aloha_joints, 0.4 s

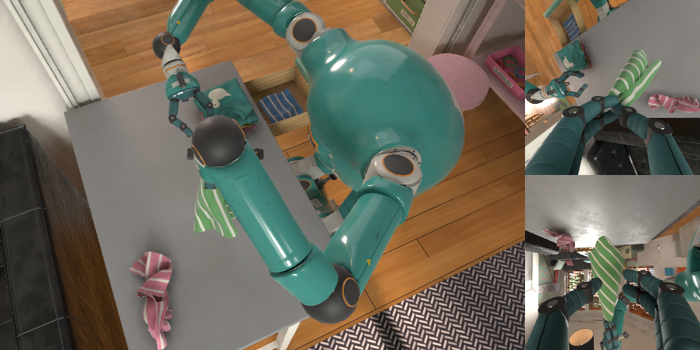R joints 96 93 -62 117 -18 46 10, 455 -99 888, -7 94 -35, -100 -8 0, 28, tips 0 -23 145, 12 22 146, -12 22 147. L joints 131 71 -44 96 122 -103 -35, 465 122 1061, 3 -43 -90, 30 87 -40, 0, tips 0 7 144, 12 -1 145, -12 -1 145. Torso joints 274. Base. Camera 511 539 1740, -17 -46 -87, -95 32 2
[2.291, 1.232, -0.772, 1.684, 2.131, -1.806, -0.615, 0.00, 0.000, 0.007, 0.144, 0.012, -0.001, 0.145, -0.012, -0.001, 0.145, 1.667, 1.617, -1.086, 2.040, -0.308, 0.803, 0.181, 0.22, 0.000, -0.023, 0.145, 0.012, 0.022, 0.146, -0.012, 0.022, 0.147, 0.274, 0.000, 0.000, 0.000]

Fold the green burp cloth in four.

[2.292, 1.232, -0.773, 1.683, 2.131, -1.807, -0.614, 0.00, 0.000, -0.015, 0.131, 0.012, 0.017, 0.135, -0.012, 0.015, 0.136, 1.667, 1.618, -1.086, 2.042, -0.308, 0.801, 0.181, 0.22, 0.000, -0.023, 0.146, 0.012, 0.022, 0.147, -0.012, 0.022, 0.147, 0.274, -0.001, 0.000, 0.018]
